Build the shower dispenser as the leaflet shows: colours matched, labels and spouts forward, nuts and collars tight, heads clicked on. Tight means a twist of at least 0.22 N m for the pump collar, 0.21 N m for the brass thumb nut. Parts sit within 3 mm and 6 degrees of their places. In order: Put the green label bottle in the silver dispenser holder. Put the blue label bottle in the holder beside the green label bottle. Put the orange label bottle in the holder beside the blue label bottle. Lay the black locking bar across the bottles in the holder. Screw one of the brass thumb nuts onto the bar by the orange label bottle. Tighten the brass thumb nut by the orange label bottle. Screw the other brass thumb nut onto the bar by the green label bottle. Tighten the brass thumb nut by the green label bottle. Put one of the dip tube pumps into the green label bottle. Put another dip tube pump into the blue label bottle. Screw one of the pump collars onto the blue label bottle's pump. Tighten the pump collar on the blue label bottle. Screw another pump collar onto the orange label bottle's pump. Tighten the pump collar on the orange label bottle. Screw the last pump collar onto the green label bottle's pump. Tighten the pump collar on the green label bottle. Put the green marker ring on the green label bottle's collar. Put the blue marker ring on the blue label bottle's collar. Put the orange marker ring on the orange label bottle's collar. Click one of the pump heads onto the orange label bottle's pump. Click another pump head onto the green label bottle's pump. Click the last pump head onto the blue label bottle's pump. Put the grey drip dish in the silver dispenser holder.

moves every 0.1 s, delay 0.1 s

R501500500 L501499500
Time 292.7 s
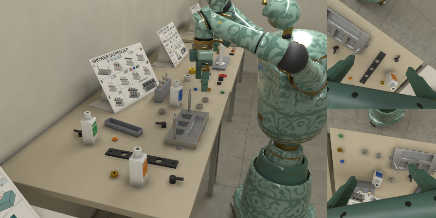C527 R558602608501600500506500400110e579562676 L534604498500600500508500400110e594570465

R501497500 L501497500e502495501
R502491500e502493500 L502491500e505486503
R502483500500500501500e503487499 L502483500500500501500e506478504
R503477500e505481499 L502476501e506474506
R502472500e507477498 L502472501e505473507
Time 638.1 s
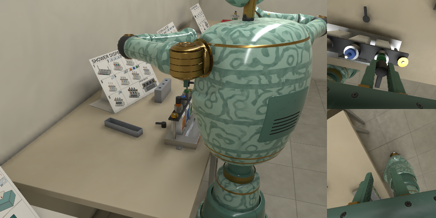C527 R604622614500600500587500451037e674573595 L526638577500600500529500596023e468580535

L500505500
L500505500
L500505500
L500505499
L500504499
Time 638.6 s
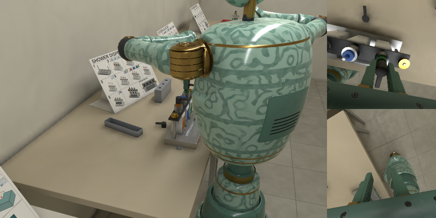C527 R604622614500600500587500451037e674573595 L526640577500600500529500596023e468582535

L500503500
hold
L500502499500500500500
hold
hold
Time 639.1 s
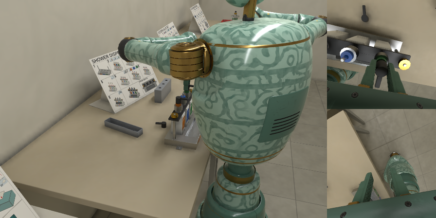C527 R604622614500600500587500451037e674573595 L526641577500600500529500596023e468583535

hold
L500500500500500500500
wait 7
L500500500500500500516
hold
hold
L500499499
hold
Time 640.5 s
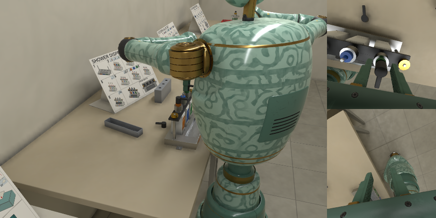C527 R604622614500600500587500451037e674573595 L526641577500600500529500596039e468583535

hold
L500498500
L500487500
L497479500500499500500
L482495505500492500500
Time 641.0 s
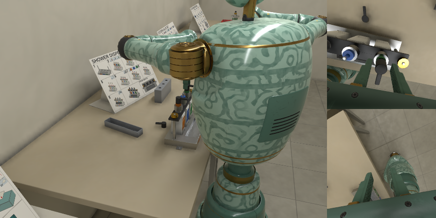C527 R604622614500600500587500451037e674573595 L526638577500600500529500596039e468581535

L467519510500483500509
L460536509499477500500
L462543503500474500500
L468545491501473500500
L474545480501474500500
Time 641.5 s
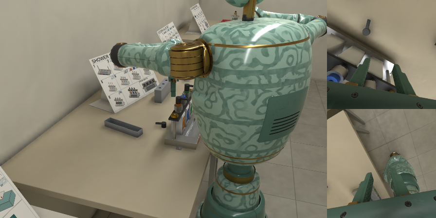C527 R604622614500600500587500451037e674573595 L509652580500600500492500600048e462587528

L479544471500483500500
L485542467500493500500
L490536472
L494528480
L497515490
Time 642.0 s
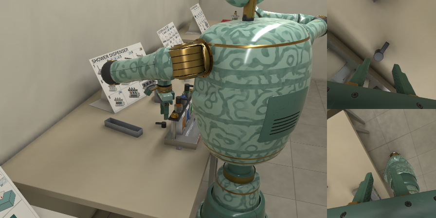C527 R604622614500600500587500451037e674573595 L500674565500600500472500596048e454599514

L499505497
hold
hold
hold
L500501500500499500500
L500503500
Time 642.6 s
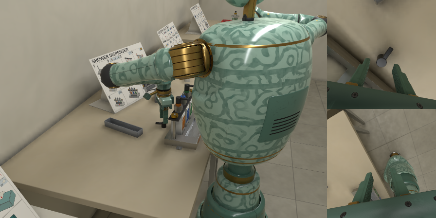C527 R604622614500600500587500451037e674573595 L500676564500600500472500596048e454601512

L500504500500499500500
L500504500
L500505500
L500506500
L501505499
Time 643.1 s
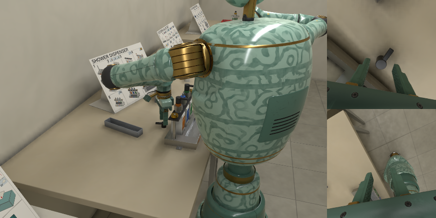C527 R604622614500600500587500451037e674573595 L499679564500600500471500596048e455603512

L501505499
L500505500
L500505500
L500505500
L500505499
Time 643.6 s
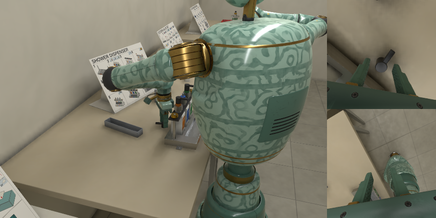C527 R604622614500600500587500451037e674573595 L500682564500600500471500596048e455605512

L500505499
L500505500
L500503500
hold
hold
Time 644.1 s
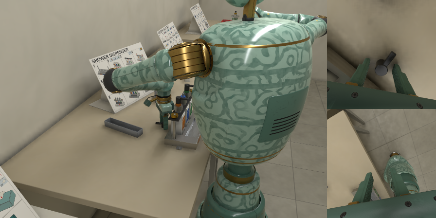C527 R604622614500600500587500451037e674573595 L500684564500600500471500596048e456606512

hold
L500500500500500500460
L500500500500500500460
L500500499500500500466
hold
hold
L500499500
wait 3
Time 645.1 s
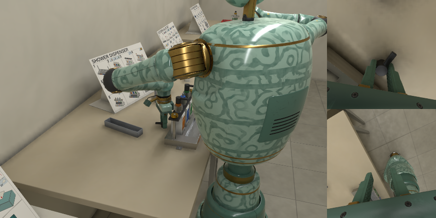C527 R604622614500600500587500451037e674573595 L500685564500600500471500596023e456606512

L500488500500508500500
L500476500500516500500
L500472499500525500500
L500474499500531501500
L500476500500533501500
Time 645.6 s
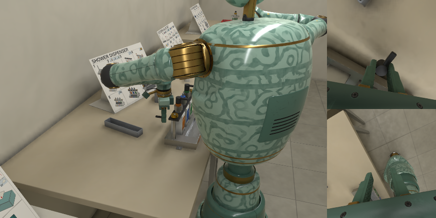C527 R604622614500600500587500451037e674573595 L500675564500600500499500600023e454602512

L501477500500534500500
L501478500499534500500
L500479500500534500500
L501480499500534500500
L501481499500533500500
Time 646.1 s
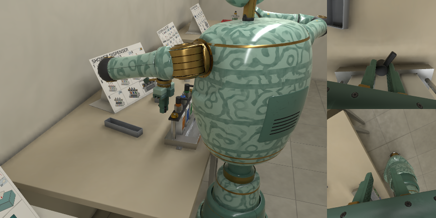C527 R604622614500600500587500451037e674573595 L500663564500600500559500581023e452595512

L502481499500533500500
L502481499500534500500
L502481499500534500500
L502482499500534500500
L503482499500534500500
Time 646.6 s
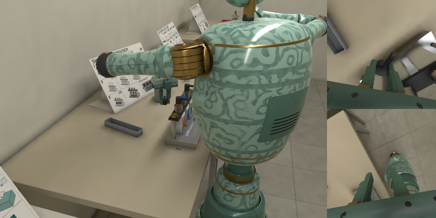C527 R604622614500600500587500451037e674573595 L501653564500600501595500530023e451591512

L504482499500534500500
L506483499499534500500
L507483498500533501500
L510485497500533500500e503500505
L513487497500534500500
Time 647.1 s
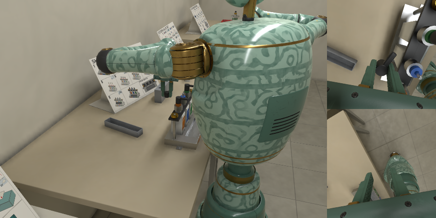C527 R604622614500600500587500451037e674573595 L504644563499600501595501468023e451588514

L515488496500534500500
L515487496500534500500
L516487496500534500500
L517487496500533500500
L519487495500533500500
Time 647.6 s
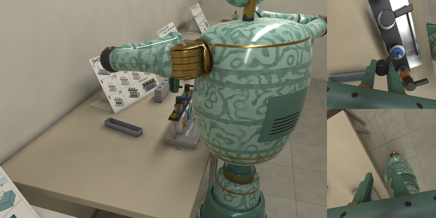C527 R604622614500600500587500451037e674573595 L512637561500600501556501417023e454588518

L519487495500532500500
L516492496499528500500
L513497496499522500500
L509500497500513500500
L505501498500507500500
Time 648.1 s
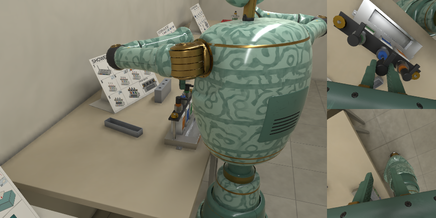C527 R604622614500600500587500451037e674573595 L520633559499600500509500400023e458587524

hold
hold
L500500500
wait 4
L500499499
hold
L500500499
hold
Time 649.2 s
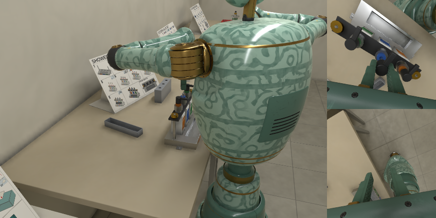C527 R604622614500600500587500451037e674573595 L521633559499600500505500400023e459588525

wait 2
L500502499500499500500
L500503499
L500504500501499500500
L500504500
L500505499
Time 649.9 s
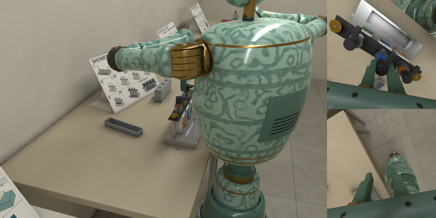C527 R604622614500600500587500451037e674573595 L521635559499600500507500400023e459589525

L500505499
L500505500
L500504500
L500504500
L500505499
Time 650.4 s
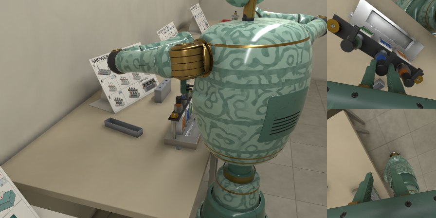C527 R604622614500600500587500451037e674573595 L521638559499600500507500400023e459592524

L500505499e502508499
L500504500
L501504500
L501505499
L500505499
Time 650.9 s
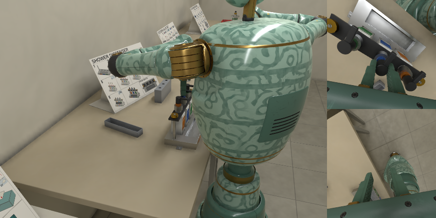C527 R604622614500600500587500451037e674573595 L521640559499600500507500400023e460595523

L500503500
hold
hold
L501501499500500499516
hold
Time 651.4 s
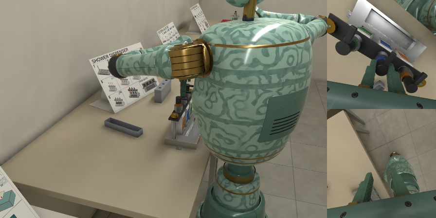C527 R604622614500600500587500451037e674573595 L521641559499600500507500400023e460596523

L500501500500500500500
hold
hold
hold
L500485499
L498471498500498500500
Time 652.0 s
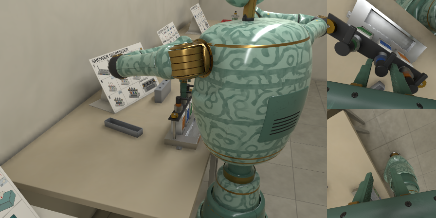C527 R604622614500600500587500451037e674573595 L521642559500600500507500400039e460596523

L486465496500488500500
L472468492500476500500
L461480488500470500500
L456495487499468500500
L456504488499468500500
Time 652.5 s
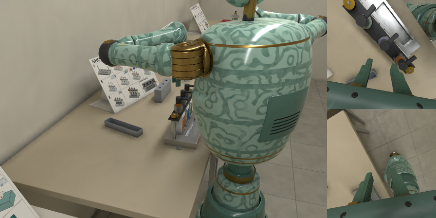C527 R604622614500600500587500451037e674573595 L511627556500600501535501406039e451581516

L459508490500468500483
L461511493500468500500
L463514495499468500500
L464517498499468501500
L466518501500469501500
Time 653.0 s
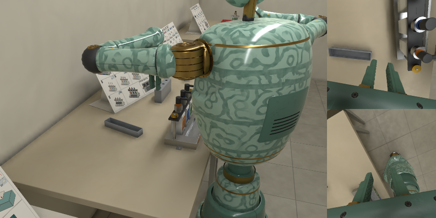C527 R604622614500600500587500451037e674573595 L489632551501600500583499444022e443581496

L469520504501469500500
L471523505500468500500
L473525508500468501500
L474526511500468501500
L475527512500469501500
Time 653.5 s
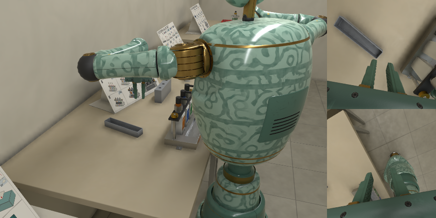C527 R604622614500600500587500451037e674573595 L472644553500600500600500500022e441585488

L476528513501469501500
L475529513501468500500
L474531514501468500500
L473534515501469501500
L473535515500470501500
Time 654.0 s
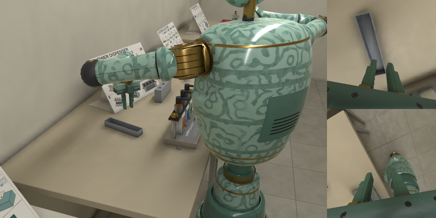C527 R604622614500600500587500451037e674573595 L458659560501600500582500557022e443592491

L478533513500475500500
L484527510501482500500
L492515505501490501500
L498505502
hold
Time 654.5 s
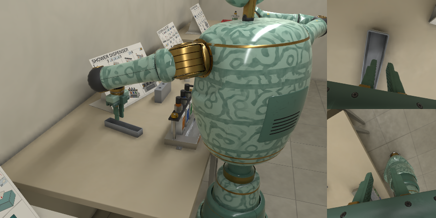C527 R604622614500600500587500451037e674573595 L447675565500600499553500585022e446599496

hold
L501499500
hold
L501500500
L501501501
L501503501
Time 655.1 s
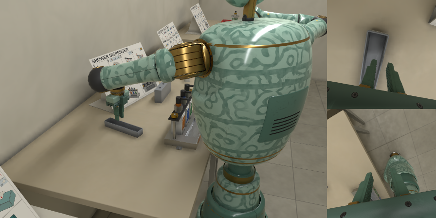C527 R604622614500600500587500451037e674573595 L447675565500600500553500585022e446599497

L500504500
L500504499
L500504499
L500504500
L500504500
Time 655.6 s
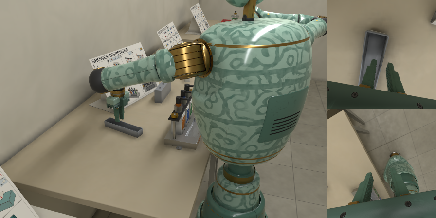C527 R604622614500600500587500451037e674573595 L447677566500600500553500585022e447600497

L500504500
L500504499
L500503499
hold
hold
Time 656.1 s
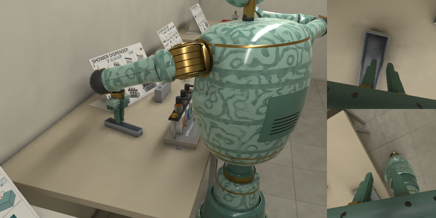C527 R604622614500600500587500451037e674573595 L447679566500600500553500585022e448601497

hold
L501500500500499500478
hold
L500499500
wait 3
L503485498500503500500
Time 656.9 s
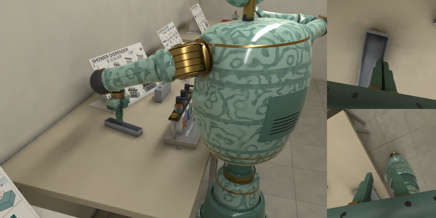C527 R604622614500600500587500451037e674573595 L447679566500600500552500585002e448601498

L509470496500505500500
L520459492500509500500
L532456488500513500500
L541458485500516500500
L547461483499518499500
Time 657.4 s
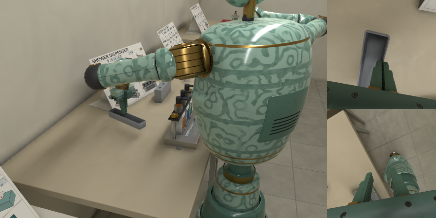C527 R604622614500600500587500451037e674573595 L455664563499600501563500578002e444594493

L550464482498519499500
L551466482499519499500
L551467484499520500500
L552466487499521500500
L553466490499522500500
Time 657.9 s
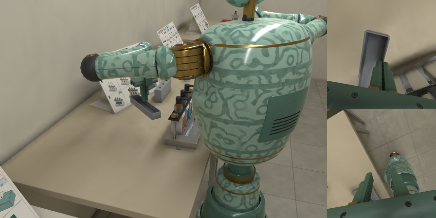C527 R604622614500600500587500451037e674573595 L481645554499600501585500552002e443586494

L554466492499522499500
L554466495499523499500
L553467497500523500500
L554467500500523500500
L554467504499523499500
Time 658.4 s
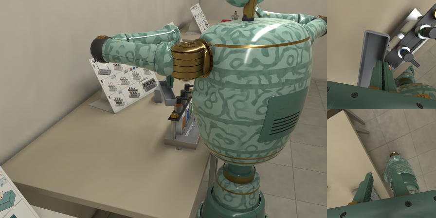C527 R604622614500600500587500451037e674573595 L509627551499600501599501513002e449575512

L555469507499523499500
L556475508500522499500
L555495509500517499500
L551517509500512499500
L539538507
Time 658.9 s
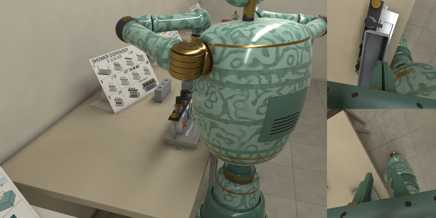C527 R604622614500600500587500451037e674573595 L538615556499600500597500475002e470565536

L527552505
L518559503
L512561501
L507562500e508554494
L504560500e506553490
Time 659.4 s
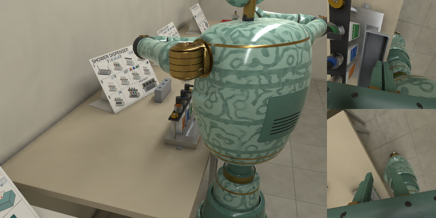C527 R604622614500600500587500451037e674573595 L552642559500600499595500470002e482586544

L503550500
L502539500501500500500
L501524500
L500513499
L500505499
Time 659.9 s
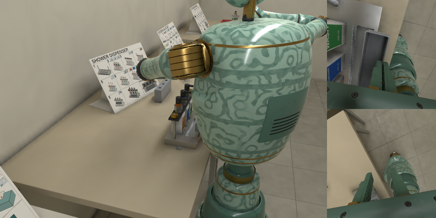C527 R604622614500600500587500451037e674573595 L553666559500600500595500470002e485605539

hold
hold
L491503503
L483506506
L481506506
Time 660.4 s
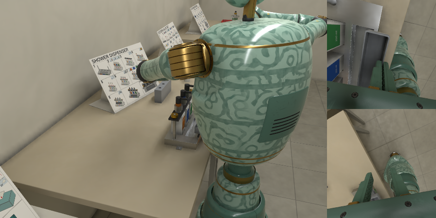C527 R604622614500600500587500451037e674573595 L552668559500600500595500470002e484607538

L485505505
L490503503
L494502502
hold
L499500500500499500500
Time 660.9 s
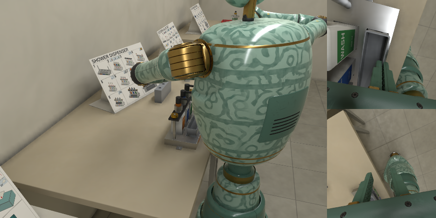C527 R604622614500600500587500451037e674573595 L545671562500600500595500470002e479608535

hold
hold
hold
L500501499
L500502499
L500504499
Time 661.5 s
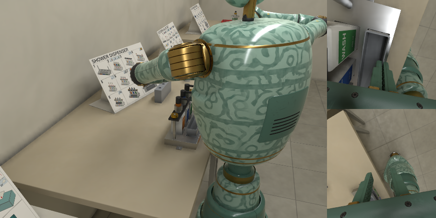C527 R604622614500600500587500451037e674573595 L545671562500600500596500471002e479608534

L500505499
L500505499
L500505500
L500505500
L500505500
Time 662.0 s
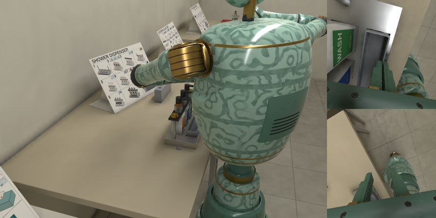C527 R604622614500600500587500451037e674573595 L544674562500600500596500471002e479610534

L500505500
L500505500
L500504499
L500504499
L500505500
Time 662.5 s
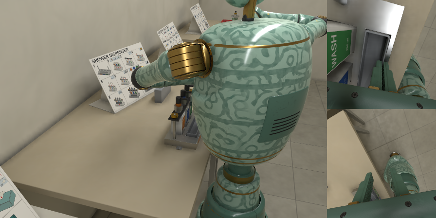C527 R604622614500600500587500451037e674573595 L544677562500600500596500471002e479612533

L500505500
hold
L500499500
hold
hold
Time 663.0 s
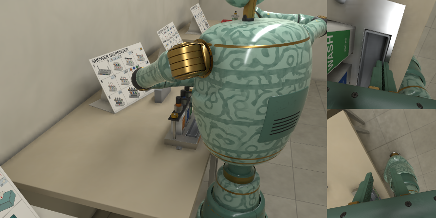C527 R604622614500600500587500451037e674573595 L544678562500600500596500471002e480612533

L500500499
hold
hold
L500500500500500500514
L500500500501500500512
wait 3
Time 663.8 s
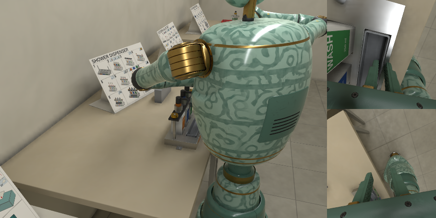C527 R604622614500600500587500451037e674573595 L544678562500600501596500471014e480612532

hold
L500494499
L501488499
L509485497
L519485493
L527482491
